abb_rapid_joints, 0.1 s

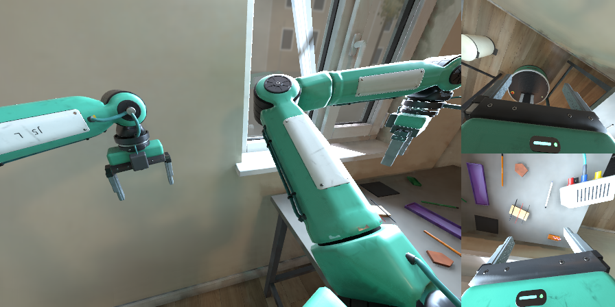R joints 122 11 66 104 56 98 55, 213 -658 272, 1 1 -100, -3 100 1, 107. L joints 113 12 -89 88 -67 96 -103, 535 -38 207, 0 0 -100, 0 -100 0, 110. Torso joints 452. Base. Camera 131 -51 474, 76 -48 -44, -53 -85 0
T_ROB_R: MoveAbsJ [121.5,11.1,65.7,103.6,55.9,98.0,54.6], vmax, fine, tool0;
T_ROB_R: g_MoveTo 107.3;
T_ROB_L: MoveAbsJ [113.2,12.4,-89.0,88.2,-67.5,96.5,-102.7], vmax, fine, tool0;
T_ROB_L: g_MoveTo 110.0;
Set_torso [451.8];
Set_base [0.0,0.0,0.0];

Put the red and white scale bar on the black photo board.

T_ROB_R: MoveAbsJ [120.3,8.0,69.9,106.3,57.5,96.7,48.8], vmax, fine, tool0;
T_ROB_R: g_MoveTo 99.0;
Set_base [0.1,-0.1,0.0];
